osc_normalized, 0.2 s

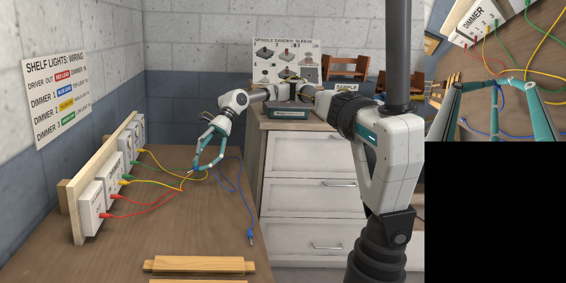R 570 -204 83, 47 57 -67, -43 -51 -74, 10, tips 0 -10 198, 11 4 199, -12 5 199. Base. Camera 542 757 529, -2 -94 -35, -100 1 3

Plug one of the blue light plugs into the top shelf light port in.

[0.112, -0.258, 0.000, 0.005, -0.011, -0.174, 1.00, 0.000, 0.000, 0.000, 0.000, 0.000, 0.000, 0.000, 0.000, 0.000, 0.000, 0.000, 0.000]
